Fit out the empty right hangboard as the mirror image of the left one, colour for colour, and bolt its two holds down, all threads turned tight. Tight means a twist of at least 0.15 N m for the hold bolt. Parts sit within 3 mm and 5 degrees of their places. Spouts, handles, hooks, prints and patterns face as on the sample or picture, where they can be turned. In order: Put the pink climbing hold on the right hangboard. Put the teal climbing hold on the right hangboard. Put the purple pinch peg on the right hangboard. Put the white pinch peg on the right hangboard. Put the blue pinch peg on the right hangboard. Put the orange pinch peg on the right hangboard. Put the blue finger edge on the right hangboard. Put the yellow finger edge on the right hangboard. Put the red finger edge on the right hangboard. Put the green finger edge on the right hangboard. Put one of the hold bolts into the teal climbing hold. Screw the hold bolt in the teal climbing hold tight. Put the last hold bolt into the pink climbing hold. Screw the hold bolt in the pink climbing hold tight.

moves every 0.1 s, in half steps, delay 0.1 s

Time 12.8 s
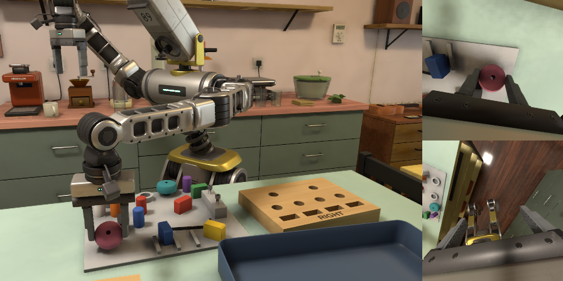C516 R395524517500600500418500557110e380484586 L449590404499600507402500481053e500535451

L517438508498508501500
L536458516497512499500
L556480525495520498500
L569494530491528500500
L572498533489534501500
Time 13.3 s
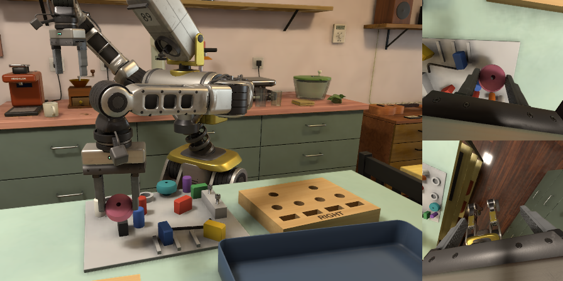C516 R395524517500600500418500557110e380484586 L456579407500600504400500491053e513530449

L569500534489536501500
L565500532489536501500
L564500530489536501500
L565500532490538502500
L563498532489538505500
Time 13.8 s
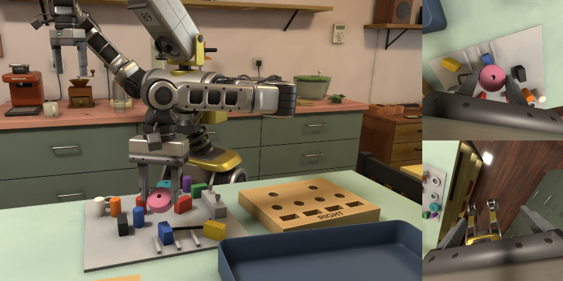C516 R395524517500600500418500557110e380484586 L475579415498600493403500524053e541531451

L563498531489536505500
L563498531489536505500
L563500531491536504500
L562500533492536506500
L561500531493536508500
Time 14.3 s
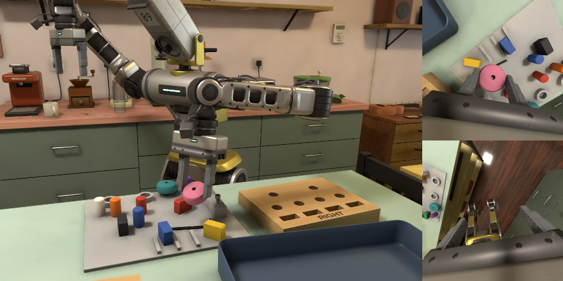C516 R395524517500600500418500557110e380484586 L493579423490598484417500556053e564534461

L561498531491536509500
L563498532491536509500
L562500533493536508500
L562500533493536510500
L562498533493536510500e545520583
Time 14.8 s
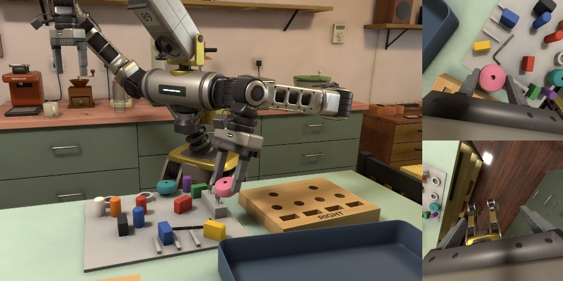C516 R395524517500600500418500557110e380484586 L510578432476595482440500580053e584538480

L562498535495538509500e539526581
L561498536496538511500
L561500536496536511500
L562498535496536511500
L562498535499538512500
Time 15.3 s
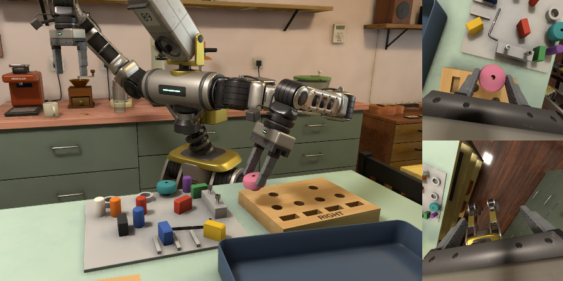C516 R395524517500600500418500557110e380484586 L527578442461591488471500596053e594544502

L562498535499538512500e507522549
L563500537499536512500e503524545
L563498537499536512500e501520535
L564498539501538511500
L569500541502538510500e503494525
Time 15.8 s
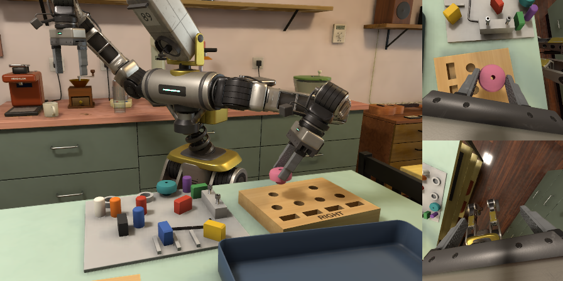C516 R395524517500600500418500557110e380484586 L544577451449586502505500600053e596549516

L576500544502534510500e504472529
L583500546502528508500e505454535
L574506541503518505500e504446533
L554518530501510502500e502454528
L532526516e502476514
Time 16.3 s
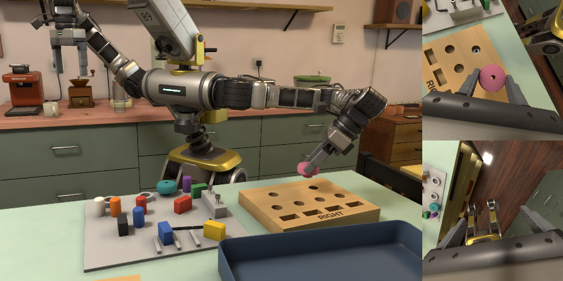C516 R395524518500600500418500557110e380485586 L566579464444581519532500595053e597539526

L514528507
L504524500
hold
hold
hold
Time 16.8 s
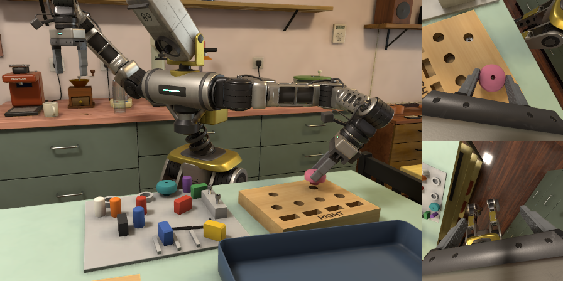C516 R395524517500600500418500557110e380484586 L569584465445581520533500594053e597539526

L497500499500486500500
L497500497500472500500
L499498498500468500500
L500498496500468500500
L498500496500466500500
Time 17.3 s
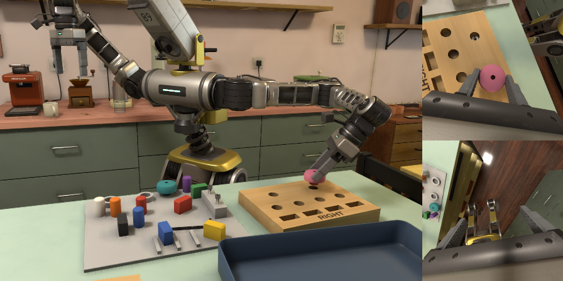C516 R395524517500600500418500557110e380484586 L568584464442581509515500599053e596539533

L498502496501466502500
L501500497501468502500
L500500496500468500500e492506535
L500500496499466498500
L500500496500468500500
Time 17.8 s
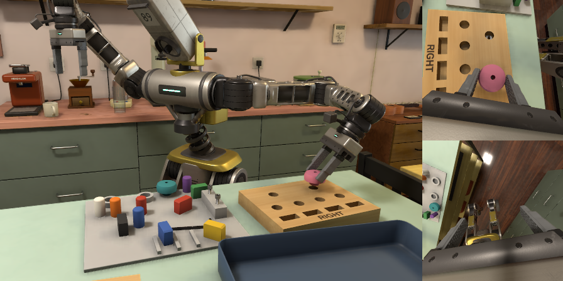C516 R395524517500600500418500557110e380484586 L568584463442581492487500599053e595539540

L501500497500478500500
L502502499500486500500
L498502501499492503500e495446509
L497502499499492503500e490380493
L503502497499492498500e487388486
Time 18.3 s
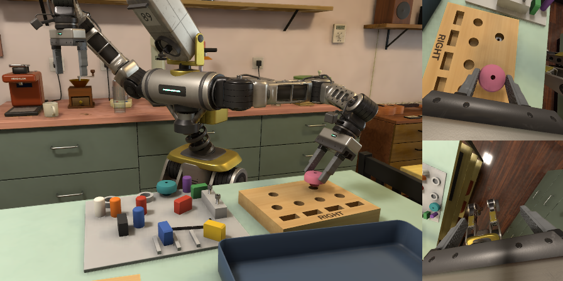C516 R395524517500600500418500557110e380484586 L568584463444580481468500595053e593534545

L504500498501494497500e491448491
Le497488499
hold
hold
hold
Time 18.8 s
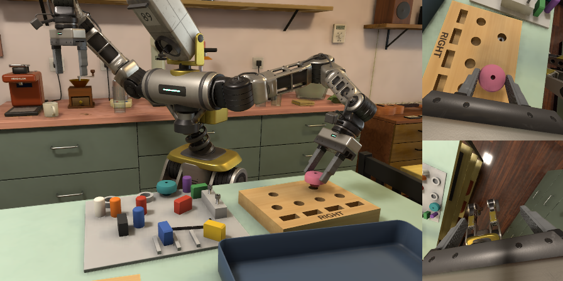C516 R395524517500600500418500557110e380484586 L568585463445581479464500593053e592520543

hold
Le495476494
Le490454483
L500500500e488448479
Le487452477
Le485454478
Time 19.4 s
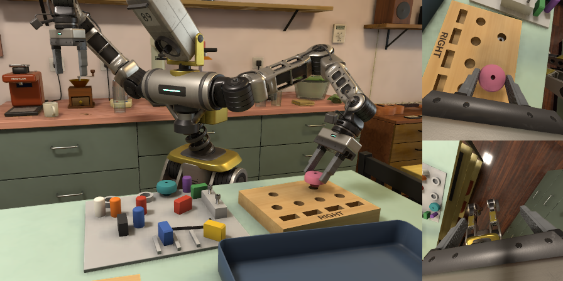C516 R395524517500600500418500557110e380484586 L568585463445581479464500593053e589509539

Le484456474
L497500508498502501500e474440463
L499500516e461420448
L502500514e464438455
hold
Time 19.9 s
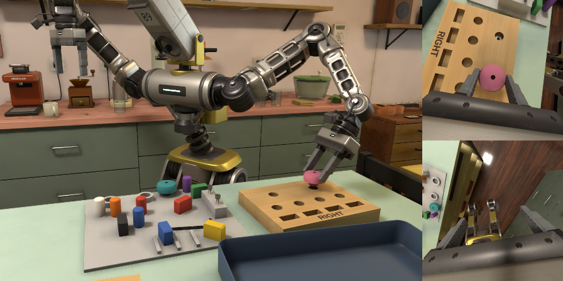C516 R395524517500600500418500557110e380484586 L568585465445581479465500593053e583496531

hold
L500498500
hold
L500504500
L500510500
L500512500
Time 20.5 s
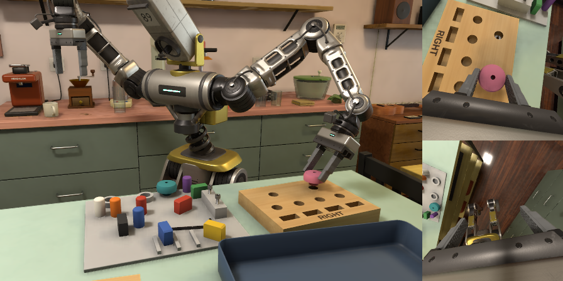C516 R395524517500600500418500557110e380485586 L568585465445581479465500593053e581493528

L498512501502500499500
L498514501
L500514500
L500516500
L500514500
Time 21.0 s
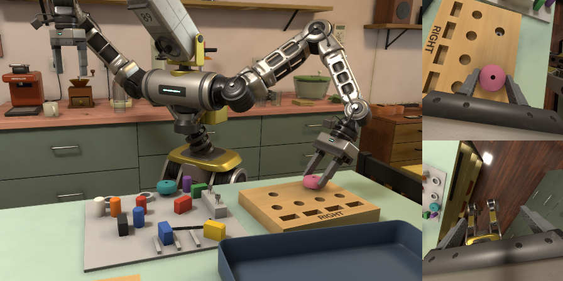C516 R395524517500600500418500557110e380485586 L568589465445581480464500593053e583495527

L500510500
hold
hold
L500504500500500500515
hold
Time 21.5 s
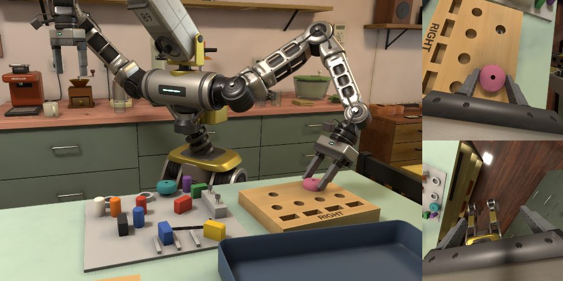C516 R395524518500600500418500557110e380485586 L568590465445581479464500593053e584496526

hold
hold
hold
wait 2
Le504506509
Le511518519
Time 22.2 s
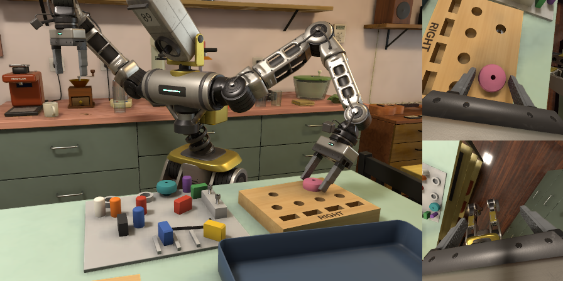C516 R395524517500600500418500557110e380485586 L568591465445581479465500593068e584496526

Le515526528
Le514530531
L500496500e510526526
L500482500501502497500e499506518
L501472502500504496500
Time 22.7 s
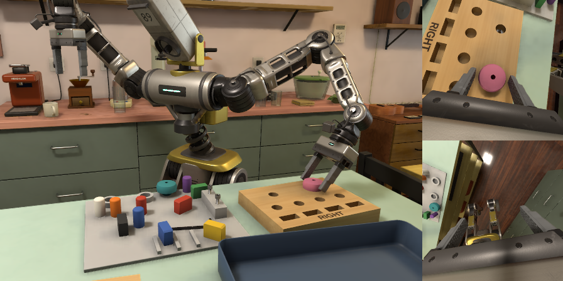C516 R395524517500600500418500557110e380485586 L568591465445581479464500593068e587502533

L501478502502506495500
L501486502503506492500e495490498
L493488503504510494500e512526521
L489488505505512496500e533586548
L503490501502508490500e539626555
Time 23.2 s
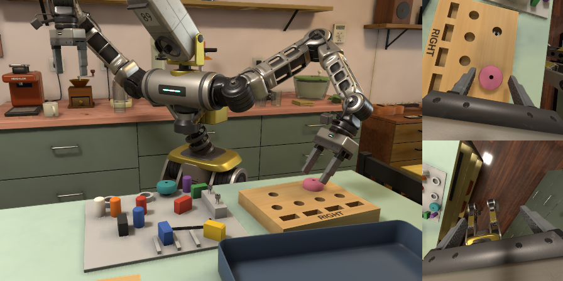C516 R395524517500600500418500557110e380484586 L568585466448584484470500595068e586502536

L514488498502508481500e524592529
L511482499504514476500e508524494
L499482494506518475500e503482472
L493488485506520475500
L493496479504520474500
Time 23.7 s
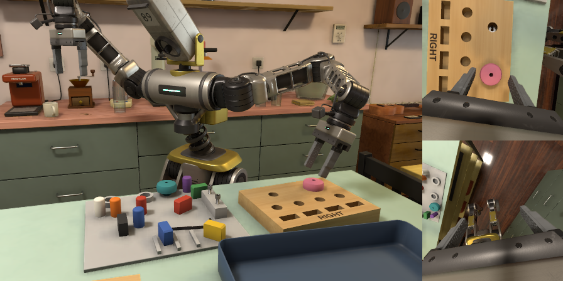C516 R395524517500600500418500557110e380484586 L569581465462592493482500598068e592518540

L492500477502520475500
L490502478502516479500
L491502480501512484500
L493500485500506491500
L497500495
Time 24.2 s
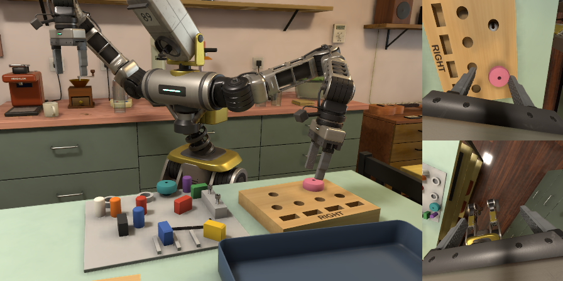C516 R395524517500600500418500557110e380484586 L567581460481598500498500600068e592512529

L500500500500500500500
hold
hold
Le508524503
Le515546504
Le517556503
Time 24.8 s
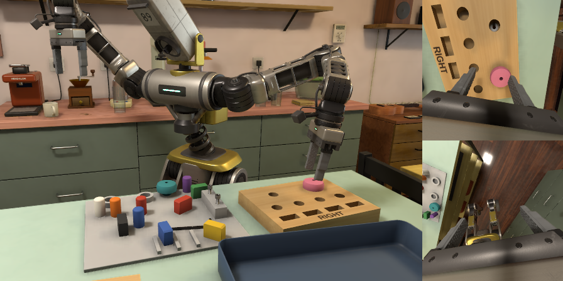C516 R395524517500600500418500557110e380484586 L566581459483598500499500600068e594517528

Le513556500
Le512556501
Le509556496
Le507558492
Le505556491
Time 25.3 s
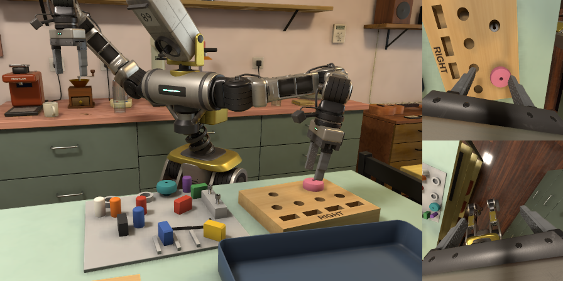C516 R395524517500600500418500557110e380484586 L566581459483598500499500600068e596529528

Re499502498 Le503554492
Le500548491
hold
hold
hold
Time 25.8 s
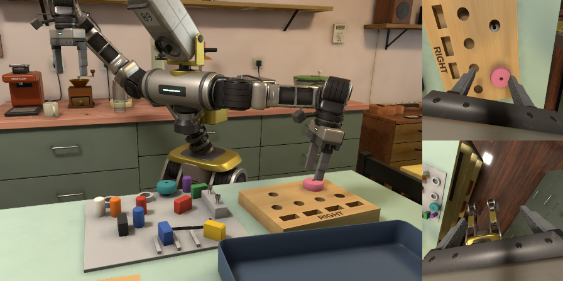C516 R395524517500600500418500557110e380485586 L566581459483598500499500600068e597541527

L478500501500500500503
L456502505e500506485
L433502507501500497500
L416502508501498497500
L403502509500496496500
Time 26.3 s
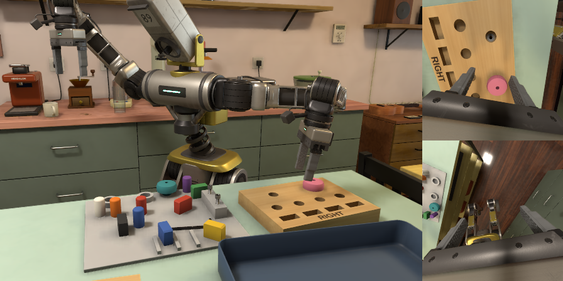C516 R395524517500600500418500557110e380485586 L558581460484599500498500600071e597542524

L399502509500496496500
L399502509500496496500
L399504509500494496500
L399504509500494496500
L399502509502494495500
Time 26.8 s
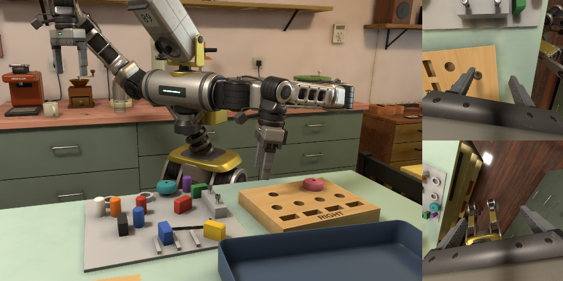C516 R395524517500600500418500557110e380485586 L531582463489599499495500600071e595538505

L399502509501494493500
L399504509499496494500
L399504509500496496500e414500385
Re496494502 L399502509502494495500e401494396
L399502509502494495500e388494406
